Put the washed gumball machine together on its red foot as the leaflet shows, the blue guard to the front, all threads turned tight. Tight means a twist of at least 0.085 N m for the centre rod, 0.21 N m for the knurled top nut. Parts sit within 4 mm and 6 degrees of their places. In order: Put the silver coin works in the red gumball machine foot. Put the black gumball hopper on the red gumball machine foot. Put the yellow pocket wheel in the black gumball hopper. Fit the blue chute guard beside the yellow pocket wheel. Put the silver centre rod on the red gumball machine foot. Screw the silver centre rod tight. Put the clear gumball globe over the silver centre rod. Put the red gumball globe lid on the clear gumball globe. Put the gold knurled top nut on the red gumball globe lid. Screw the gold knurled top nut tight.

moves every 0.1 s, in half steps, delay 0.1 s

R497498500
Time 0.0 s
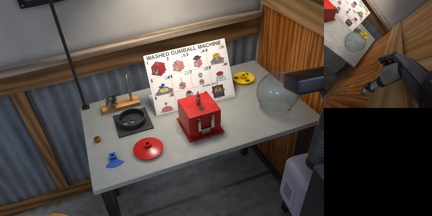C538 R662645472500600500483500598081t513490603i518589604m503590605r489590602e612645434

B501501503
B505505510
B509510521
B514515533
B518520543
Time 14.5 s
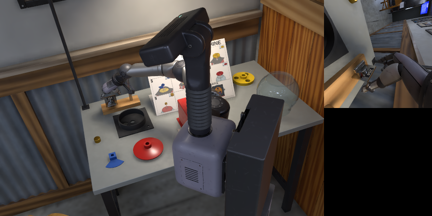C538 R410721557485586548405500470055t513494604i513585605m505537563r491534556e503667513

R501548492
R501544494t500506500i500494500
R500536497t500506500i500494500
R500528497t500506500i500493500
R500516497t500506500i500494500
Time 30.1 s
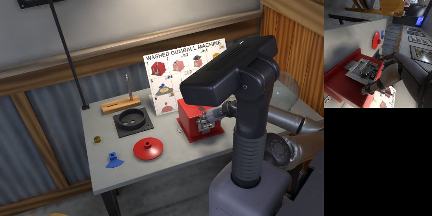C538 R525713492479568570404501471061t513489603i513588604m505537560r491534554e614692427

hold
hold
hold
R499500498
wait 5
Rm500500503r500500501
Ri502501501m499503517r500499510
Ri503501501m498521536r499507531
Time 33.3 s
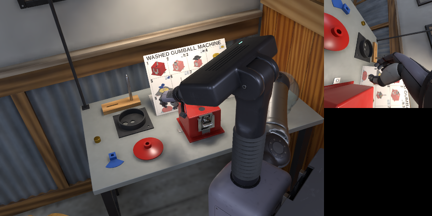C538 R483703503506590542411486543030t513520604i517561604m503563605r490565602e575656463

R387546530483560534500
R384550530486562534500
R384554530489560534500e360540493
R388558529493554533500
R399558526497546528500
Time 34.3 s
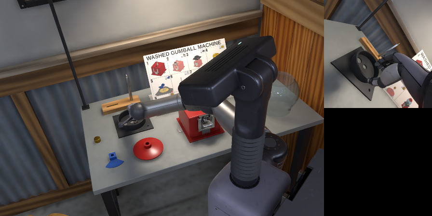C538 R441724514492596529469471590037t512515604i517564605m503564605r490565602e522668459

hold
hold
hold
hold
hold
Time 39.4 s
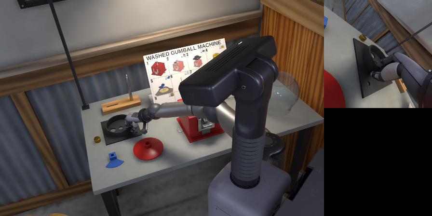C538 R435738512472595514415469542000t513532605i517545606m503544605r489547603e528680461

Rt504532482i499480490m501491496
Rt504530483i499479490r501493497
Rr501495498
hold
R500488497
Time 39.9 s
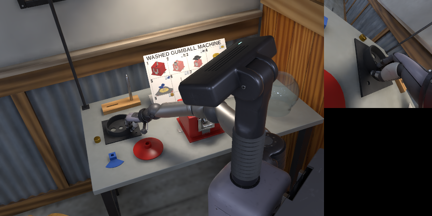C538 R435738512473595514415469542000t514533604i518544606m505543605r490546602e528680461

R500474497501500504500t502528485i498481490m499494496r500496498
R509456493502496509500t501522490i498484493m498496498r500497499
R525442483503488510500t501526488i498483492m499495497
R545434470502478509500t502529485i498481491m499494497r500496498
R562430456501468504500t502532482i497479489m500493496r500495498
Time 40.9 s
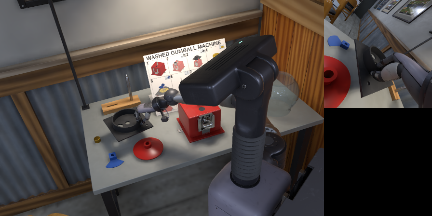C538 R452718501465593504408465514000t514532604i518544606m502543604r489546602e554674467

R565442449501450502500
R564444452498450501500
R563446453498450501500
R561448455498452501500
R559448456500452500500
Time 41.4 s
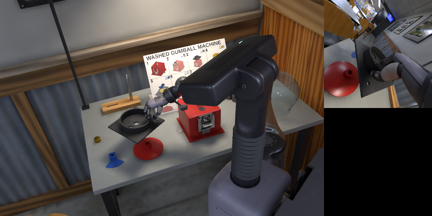C538 R466707491465593492408464481000t514532604i518544606m502543604r489546602e566674466

R558446454500452500500
R560446453500450500500e519494495
R561446452498450501500e513496497
R564446452498450501500
R564444452498450501500t501531483i498478489
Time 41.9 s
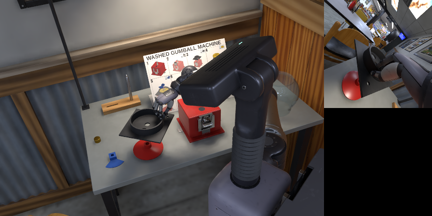C538 R478697481470594481420465451000t514532604i518544606m502543604r489546602e571672465

R566442448498452501500
R569440446498452501500
R572436443498452501500
R574436445498456501500
R570440447500460500500
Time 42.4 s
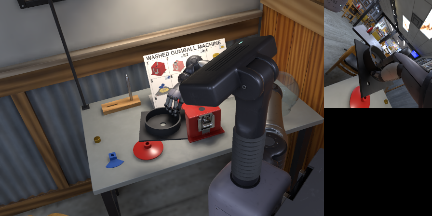C538 R493685471478593472441464427000t513532604i517544606m502543604r489546602e574669464

R561448452500468500500
R552456459499476498500
R535468470497484500500
R520480484
R507490492
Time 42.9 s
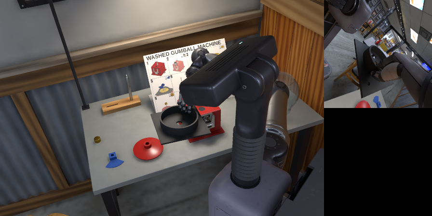C538 R504676462484594468456465417000t513532604i517544606m502543604r489546602e579667463

hold
Rt501531483i498478488
hold
hold
hold
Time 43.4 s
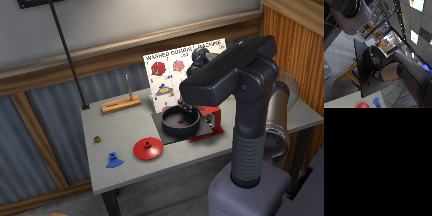C538 R505675462485593468457464417000t513532604i518544606m502543604r489546602e579667462

hold
hold
R498498497
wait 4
B501497500
Ri498477487m502494497 B505490500
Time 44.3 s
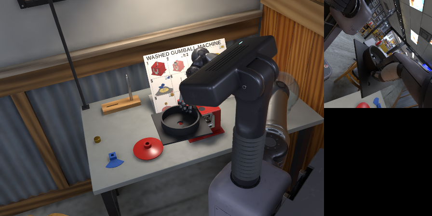C538 R505676462485593468457464417000t513532604i518544606m502543604r489546602e579667463

B511479500
B517467500
B521457500
Rt500531483m499495497 B525449499
R501498502498500501500 B528443499
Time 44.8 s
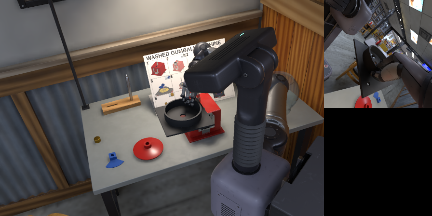C538 R508676474485594468457465417000t513532604i517544606m505543605r489546602e583667476

B530439499
B530438500
B530439500
B528443500
B525449500
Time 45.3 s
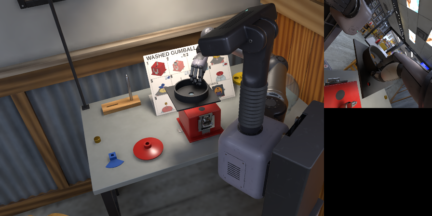C538 R518676508484593468457464417000t512532604i517544606m503543605r489546602e593667508

B521456500
B517465500
B512476499
B506489500
hold
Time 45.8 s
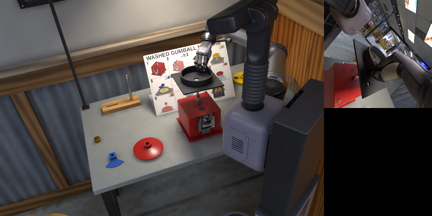C538 R525676530484593467457464417000t512532604i517544606m503543605r489546602e600667530

hold
hold
hold
hold
hold
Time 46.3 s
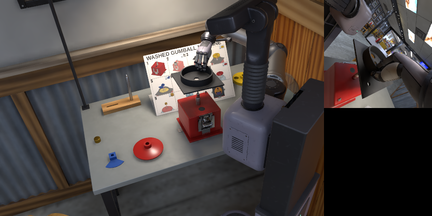C538 R525676530484593468457464417000t512532604i517544606m503543605r489546602e600667531

hold
R500522497
R500546497
R500562497
R500556497
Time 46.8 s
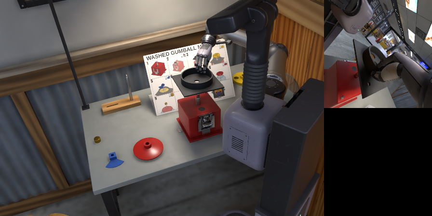C538 R525680530484593468457464417000t512532604i517544606m503543605r489546602e600667531

R500538497
hold
Ri498476486
hold
hold
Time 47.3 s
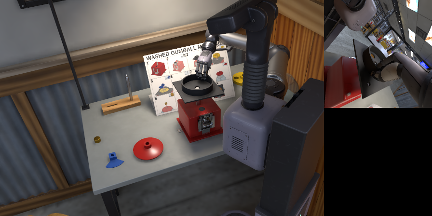C538 R525687530484593468457464417000t512532604i517543605m503543605r489546602e602669530

R500498497500500500500
R499502496502498499500
R499508496503498498500
R498510494505496496500
R498512494
R498510494503498498500
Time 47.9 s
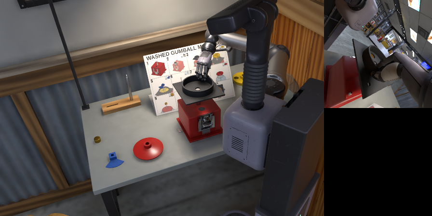C538 R525688530486594469457466416000t512532604i517543605m503543605r489546602e602669530

R499510496
R500510497
R500512497
R499512498
R499512498
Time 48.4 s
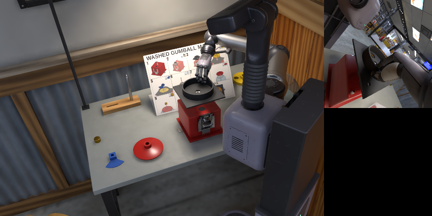C538 R525691530488595471457468415000t512532604i517543605m503543605r489546602e602669530

R499512498
R500512497t501531484i498476486m501496498
R500512497
R502510499
R500510500
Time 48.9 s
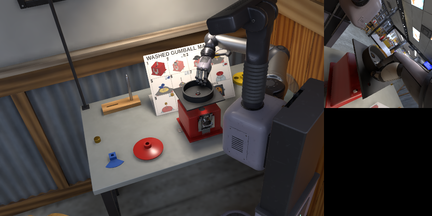C538 R525694530488595470457468415000t512532604i517543605m504543605r489546602e602670530

R499510498
R499512498
R499510498
R501506502
hold
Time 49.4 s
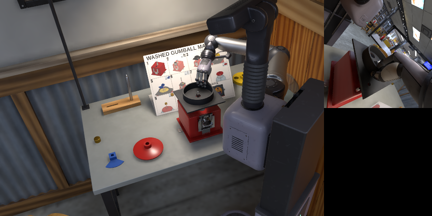C538 R525697530488595470457468415000t512532605i517543605m504543605r489546602e602670530

R498498501
R496498498
R496498495
R497500492
R499500493
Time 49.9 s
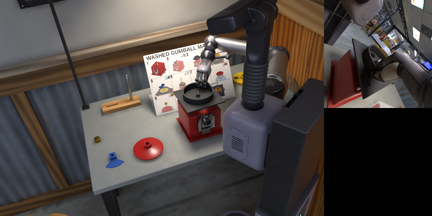C538 R525698530487595470457468415000t512532605i517543605m504543605r489546603e602670530

R502500493
R503498495
R505498496500498500500
R504498499
R501498502
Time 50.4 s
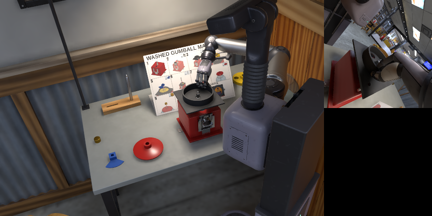C538 R525698529487595471457468415000t512532605i517543605m504543605r489546602e603670530

R500500503
R498502501t502531483i498475485m500497499r501496499
R499504498
R498508497
R499510496
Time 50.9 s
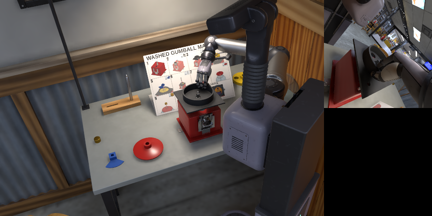C538 R525699530488595471458468415000t512532604i517543605m504543605r489546603e602671530

R499512496
R500512497
R500512497
R500512497
R500512497
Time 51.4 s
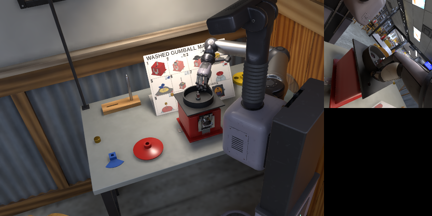C538 R525702530488595471458468415000t512532604i517543605m504543605r489546603e602671530

R500512497
R500512497
R500512497
R500512497
R499512498t502530484r501495498
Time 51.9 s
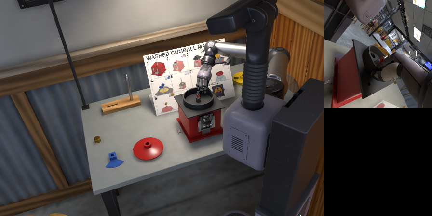C538 R525705530488595471458468415000t512532604i517543605m504543605r489546603e603672530

R499510498
hold
R500502497
hold
hold
R499500498500500500500t501519492i499484492m500498499r500497499
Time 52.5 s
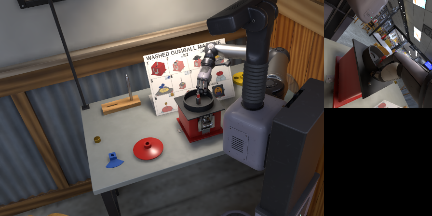C538 R525707530488595471458468415000t513532604i517543605m504543605r490546603e603672530

Rt500503499i500497499m500499500r500499500
R499498498t500499500i500501500m500501500r500501500
Rt500498500i500502500m500503500r500503500
R499496498t500497500i500503500m500504500r500504500
R499492498t500495500i500509500m500507500r500506500
R500482497t500486499i500517499m500515500r500513499
R502468499t500480500i500519500m500520500r500516499
R507450505502506499500t500475500i500525500m500521501r500520500
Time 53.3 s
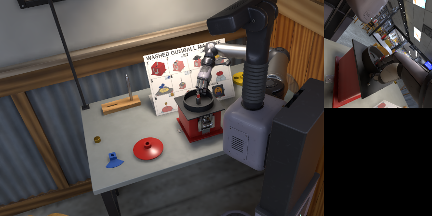C538 R525706530488595471458468415015t513525605i517553606m504551605r490553603e603672530

R514438515506512498500t500481500i500520500m500521500r500521500
R530442535509524495500m500515500r500515500
R547456550512534493500
R555472561514542492500r500503499
R557480562514546492500t500499500
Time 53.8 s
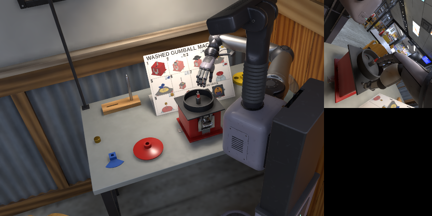C538 R529695535487596476448473419066t513500605i517579605m504579606r490579603e607669528

R553482560513546490500
R550484557513546487500
R549486556512546486500
R549488556512546486500
R550490557510546487500
